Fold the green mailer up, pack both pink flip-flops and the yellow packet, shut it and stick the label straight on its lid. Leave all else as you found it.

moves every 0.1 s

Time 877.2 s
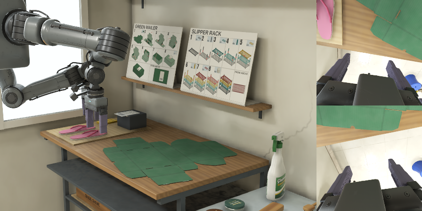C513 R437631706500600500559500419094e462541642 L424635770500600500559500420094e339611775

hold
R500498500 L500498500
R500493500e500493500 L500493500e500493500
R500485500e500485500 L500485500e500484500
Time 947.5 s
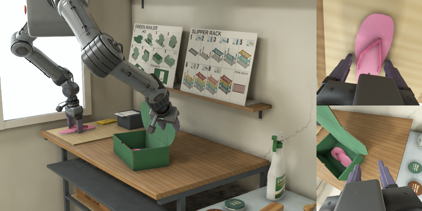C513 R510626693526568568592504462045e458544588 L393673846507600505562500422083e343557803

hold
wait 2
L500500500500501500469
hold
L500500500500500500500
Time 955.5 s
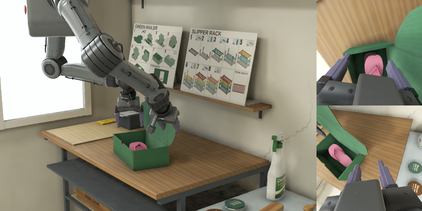C513 R510626693525568569592504462045e458544588 L467645770503598518600497502094e379580792

L476500546499512498500
L477500547499512498500
L477500546500511499500
L477500546501511498500e476492489
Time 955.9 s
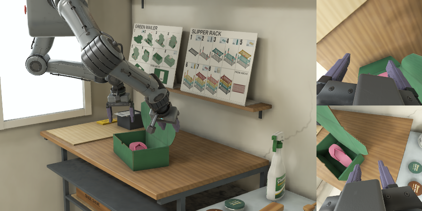C513 R510626693525568569592504462045e458544588 L456645790508599515598494483094e363575787

L477500548503511498500
L476500550504511498500
L477500549505511498500
L478500548507510497500
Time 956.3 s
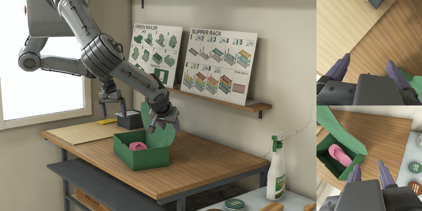C513 R510626693526568568592504462045e458544587 L445645814515597518593492464094e353570790

L478500549508510497500
L478500549508510497500e478468534
L479500549508510496500e480468530
L478499549509510496500
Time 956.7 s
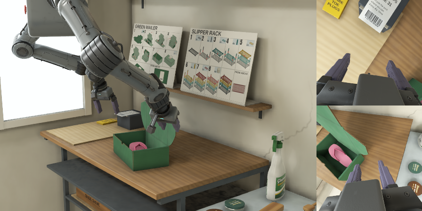C513 R510626693526568569592504462045e458544588 L436645836524594526586493449094e344557804

L478499548509510497500
L478500548508510497500
L479500549508510496500
L479500549508510496500e495483513
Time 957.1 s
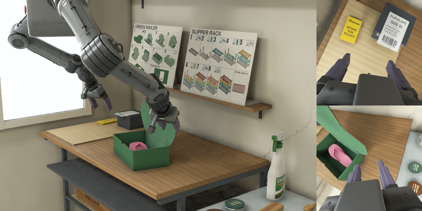C513 R510626693526568569592504462045e458544588 L427645858533588533576495435094e339547811

L480502548508510497500e499486515
L488509547507508497500e508497515
L499519544506506497500
L510526537504504498500
